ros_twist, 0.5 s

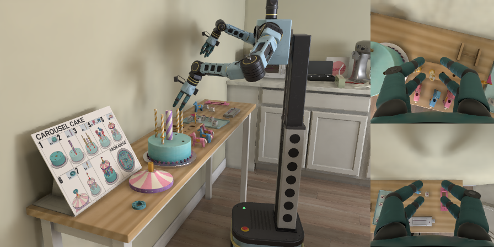R 447 -453 1243, 48 -13 -87, -26 -97 0, 34, tips 19 -25 131, 19 25 131, -19 25 131, -19 -25 131. L 514 282 1054, 49 -2 -87, -4 -100 0, 28, tips 19 22 131, 19 -22 131, -19 -21 131, -19 22 131. Base. Camera 235 1983 1483, 14 -95 -29, -99 -14 0

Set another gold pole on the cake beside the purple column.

right_twist: {linear: {x: 0.000, y: 0.000, z: 0.000}, angular: {x: 0.00, y: 0.00, z: 0.00}}
right_gripper: {position: 0.034}
right_thumb: {thumb_x: 0.000, thumb_y: 0.000, thumb_z: 0.000}
right_index: {index_x: 0.000, index_y: 0.000, index_z: 0.000}
right_middle: {middle_x: 0.000, middle_y: 0.000, middle_z: 0.000}
right_ring: {ring_x: 0.000, ring_y: 0.000, ring_z: 0.000}
left_twist: {linear: {x: 0.000, y: -0.001, z: -0.002}, angular: {x: 0.00, y: 0.00, z: 0.00}}
left_gripper: {position: 0.028}
left_thumb: {thumb_x: 0.000, thumb_y: 0.000, thumb_z: 0.000}
left_index: {index_x: 0.000, index_y: 0.000, index_z: 0.000}
left_middle: {middle_x: 0.000, middle_y: 0.031, middle_z: -0.007}
left_ring: {ring_x: 0.000, ring_y: -0.030, ring_z: -0.007}
cmd_vel: {linear: {x: 0.000, y: 0.000}, angular: {z: 0.000}}
